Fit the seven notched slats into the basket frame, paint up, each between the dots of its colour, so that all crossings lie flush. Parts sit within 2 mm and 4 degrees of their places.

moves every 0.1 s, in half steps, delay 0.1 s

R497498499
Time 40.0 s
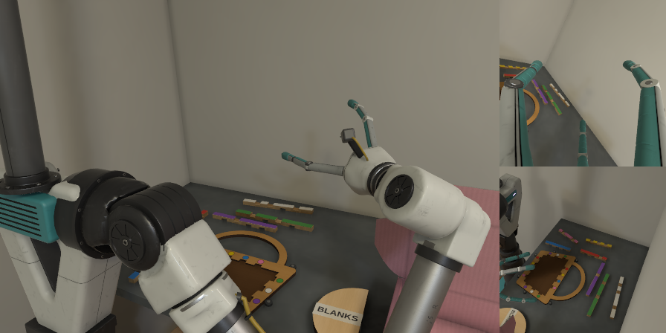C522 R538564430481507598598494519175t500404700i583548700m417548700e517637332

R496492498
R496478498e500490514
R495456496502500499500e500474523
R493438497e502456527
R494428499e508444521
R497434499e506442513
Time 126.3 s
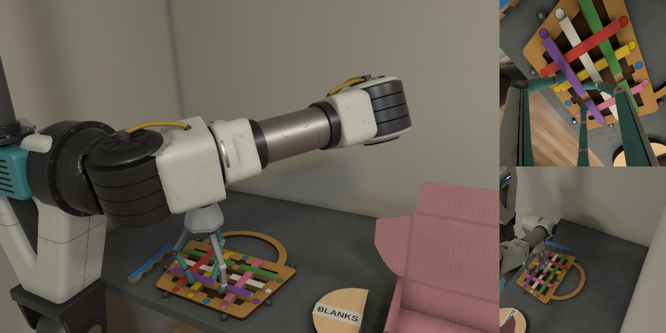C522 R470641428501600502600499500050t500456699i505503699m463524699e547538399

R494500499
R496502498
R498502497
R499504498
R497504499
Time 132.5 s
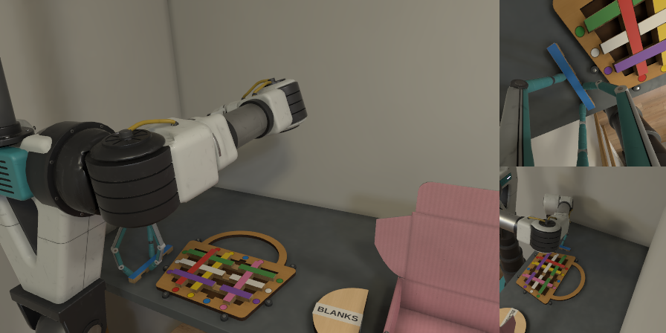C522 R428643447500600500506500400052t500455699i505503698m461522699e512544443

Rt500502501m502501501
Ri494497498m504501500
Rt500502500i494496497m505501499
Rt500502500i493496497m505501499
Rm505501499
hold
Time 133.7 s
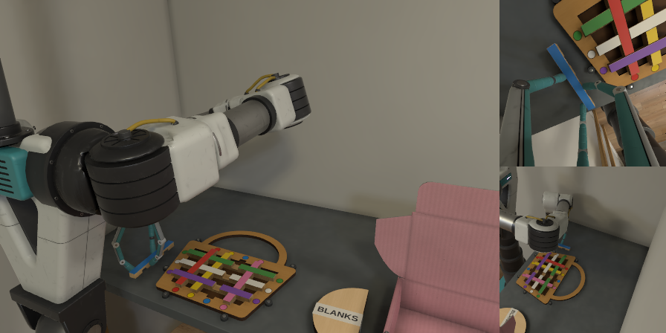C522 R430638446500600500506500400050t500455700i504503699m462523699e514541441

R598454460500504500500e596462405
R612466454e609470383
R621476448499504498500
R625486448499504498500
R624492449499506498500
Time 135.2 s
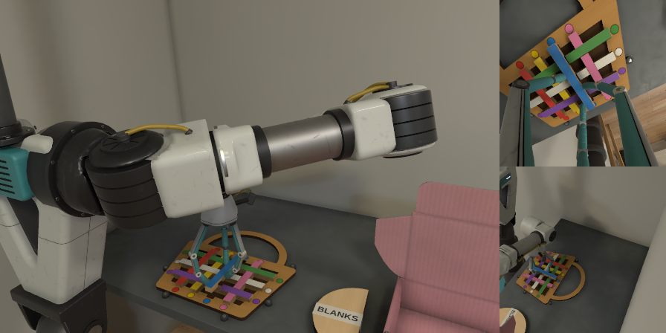C522 R478637428500600500500500400050t500455700i504503699m462523699e551539386

R496502498
hold
hold
hold
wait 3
R498498501499498498500
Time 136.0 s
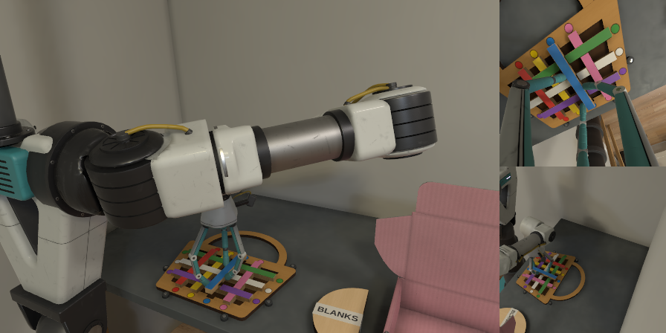C522 R478638428500600500500500400050t500455700i504503699m462523699e551539386

R498500501499496498500
R498504501
R497510499
R497512499
R496510500
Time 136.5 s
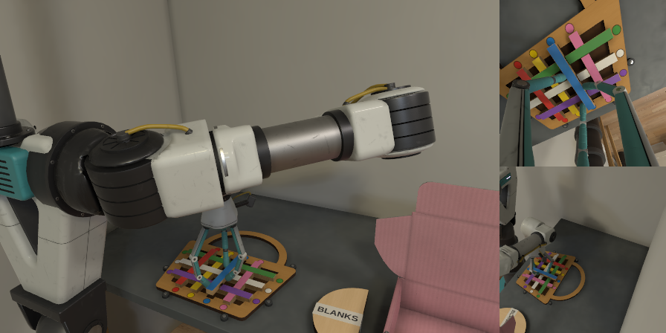C522 R478639428501600500501500400050t500455700i504503699m462523699e551540387

R496506500
R496504500
R496502498
R496502498
hold
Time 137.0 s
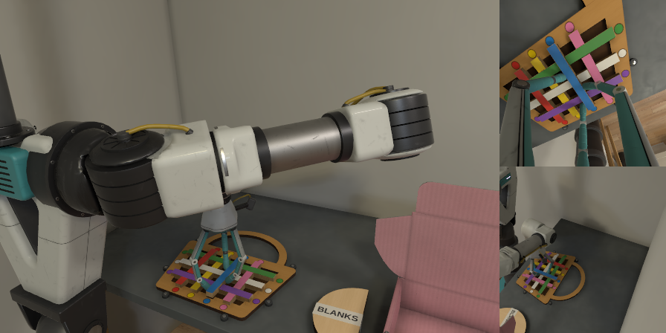C522 R478641428501600500501500400050t500455700i504503699m462523699e551541388

R498502497
R499502498
hold
R498502501
R497504499
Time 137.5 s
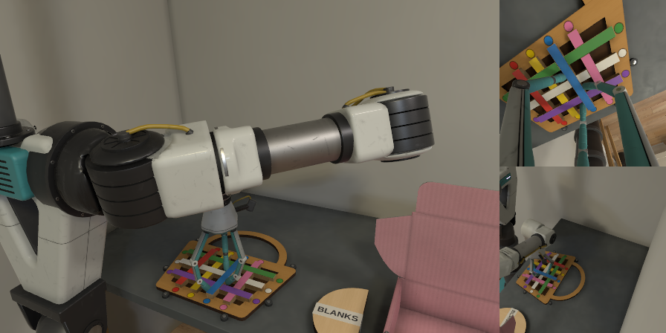C522 R478641428501600500501500400050t500455700i504503699m462523699e551541388

hold
R497502499
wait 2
Rt500491500i503502499m493504500
Rt500490500m492505500
Rt500490500i503502499m491505500
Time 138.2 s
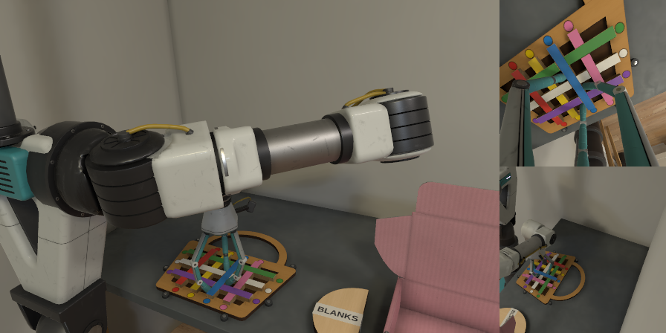C522 R478642428501600500501500400052t500454700i505503699m461523699e551542388

Ri506503501m498501500
Rt500496500i504502501m499500500
Rt500498499i502501501m501500500
Rt500499499m503500500
Rt500500499m504500500
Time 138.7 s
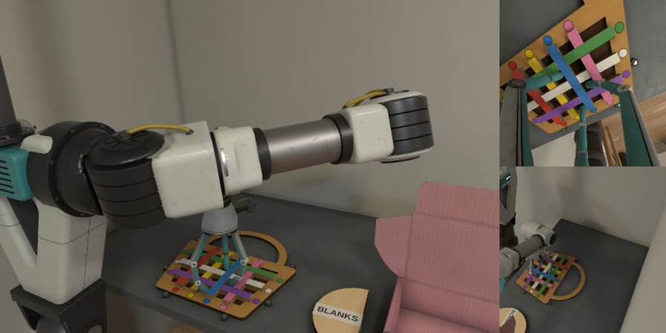C522 R478642428501600500501500400064t500448699i511506699m457525699e551542388

Rt500501500m502499500
Rt500501501m500499500
Rt500502502
Rt500501501m499500500
hold
Rt500500499
R496494500t500501499i501500500
R494490501
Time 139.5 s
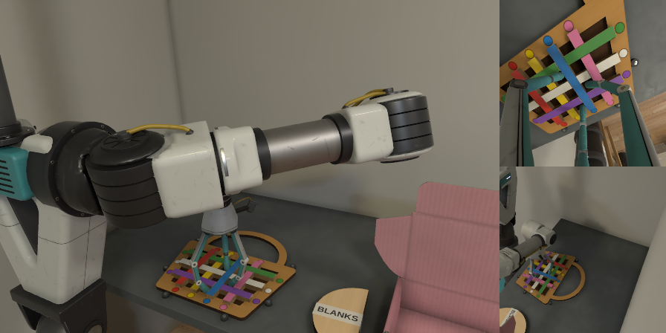C522 R478642428501600500501500400061t500450700i510506699m458525699e551542388

R494474501
R494452499
R496424498502500499500
R496402498504500500500e503450460
R498388497506500499500
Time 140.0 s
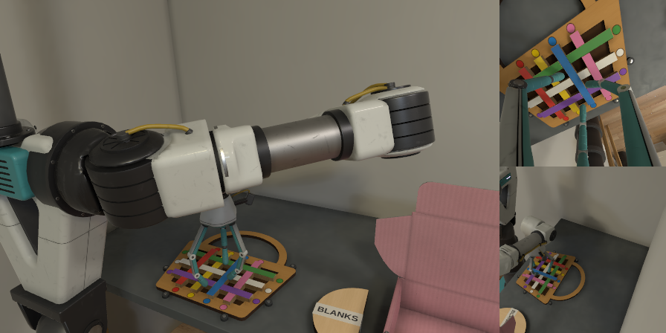C522 R478636428501600500501500400061t500451700i511506699m458525699e551539387

R498382497508500497500
R497390495506500499500
R498402497506500499500
R498424497
R499450498
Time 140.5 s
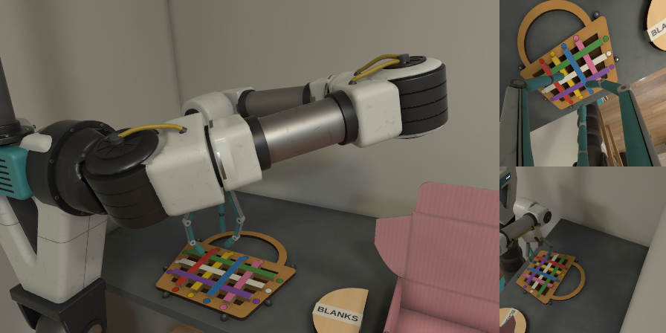C522 R478613428502600505501505400061t500451700i511506699m458525699e551528379

R497474499502500499500
hold
hold
hold
hold
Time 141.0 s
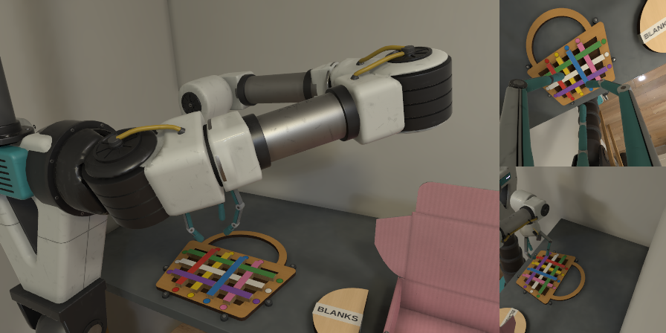C522 R478607428502600507501506400061t500451700i511506699m458525699e551526377

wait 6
R497496499
hold
hold
hold
hold
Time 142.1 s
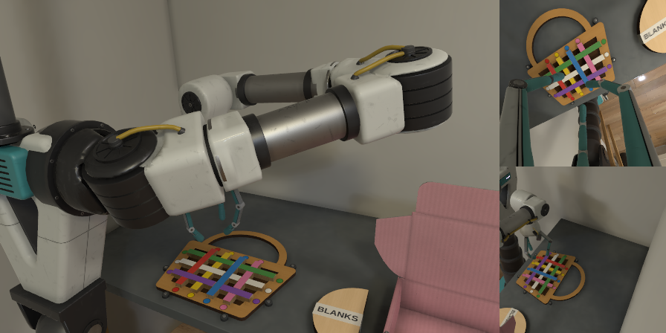C522 R478607428502600506501506400061t500451700i511506699m458525699e551526377

done
